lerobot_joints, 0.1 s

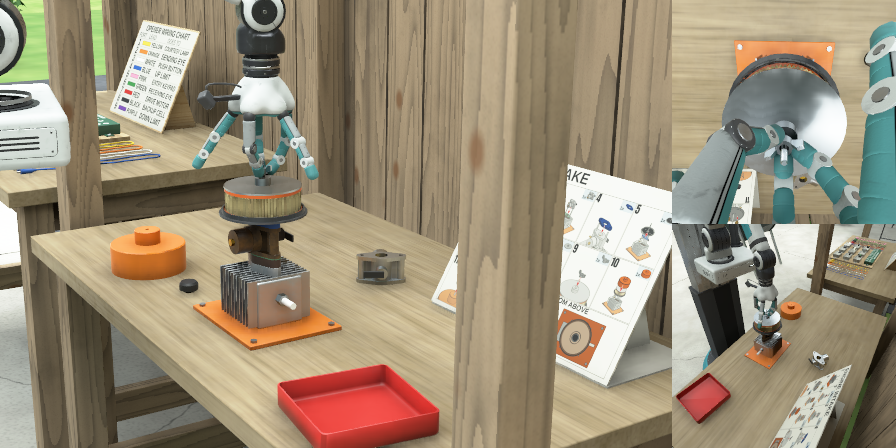R joints 6 17 126 0 38 -55, 473 -42 1006, -1 0 -100, 65 76 -1, 11, tips 0 -13 147, 101 -33 139, 9 11 146, -8 11 147, -101 -33 139. Torso joints 762. Base. Camera 31 -1671 1395, 32 91 -28, 94 -33 0
{"j1.pos": 5.8, "j2.pos": 16.7, "j3.pos": 125.8, "j4.pos": -0.2, "j5.pos": 37.7, "j6.pos": -54.9, "grip.pos": 7, "thumb_x.pos": 0.0, "thumb_y.pos": -13.0, "thumb_z.pos": 146.6, "index_x.pos": 100.6, "index_y.pos": -32.8, "index_z.pos": 139.4, "middle_x.pos": 8.5, "middle_y.pos": 11.5, "middle_z.pos": 146.5, "ring_x.pos": -8.3, "ring_y.pos": 10.8, "ring_z.pos": 146.7, "little_x.pos": -101.5, "little_y.pos": -33.0, "little_z.pos": 138.5, "t1.pos": 761.5, "forward.pos": 0.0, "left.pos": 0.0, "turn_left.pos": 0.0}

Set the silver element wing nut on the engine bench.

{"j1.pos": 6.0, "j2.pos": 16.5, "j3.pos": 125.9, "j4.pos": 0.3, "j5.pos": 37.8, "j6.pos": -80.5, "grip.pos": 0, "thumb_x.pos": 0.0, "thumb_y.pos": -5.7, "thumb_z.pos": 143.0, "index_x.pos": 97.6, "index_y.pos": -31.8, "index_z.pos": 141.4, "middle_x.pos": 5.4, "middle_y.pos": 6.4, "middle_z.pos": 143.6, "ring_x.pos": -4.3, "ring_y.pos": 6.0, "ring_z.pos": 143.7, "little_x.pos": -95.5, "little_y.pos": -31.0, "little_z.pos": 142.5, "t1.pos": 761.6, "forward.pos": 0.0, "left.pos": 0.2, "turn_left.pos": 0.0}
